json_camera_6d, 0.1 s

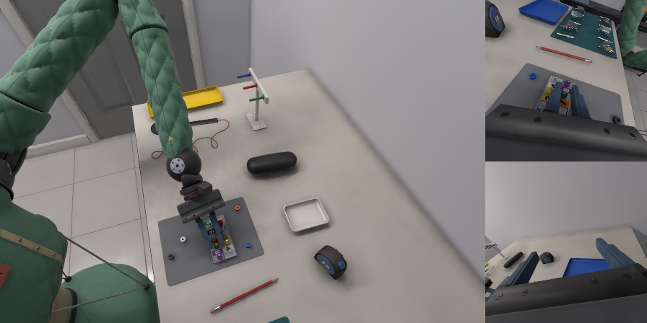R 142 366 317, 73 -44 52, 66 65 -37, 110. L -69 201 693, 38 92 -3, -89 36 -26, 19. Camera 710, -1 -60 -80
{"right": {"position": [0.142, 0.366, 0.317], "rotation": [0.176, -0.612, -0.771, 0.660, 0.654, -0.368], "gripper": 0.110}, "left": {"position": [-0.069, 0.201, 0.693], "rotation": [0.232, -0.131, -0.964, -0.894, 0.361, -0.265], "gripper": 0.019}}

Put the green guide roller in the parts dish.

{"right": {"position": [0.142, 0.366, 0.317], "rotation": [0.175, -0.612, -0.771, 0.661, 0.654, -0.369], "gripper": 0.110}, "left": {"position": [-0.068, 0.206, 0.700], "rotation": [0.233, -0.131, -0.964, -0.894, 0.361, -0.265], "gripper": 0.019}}
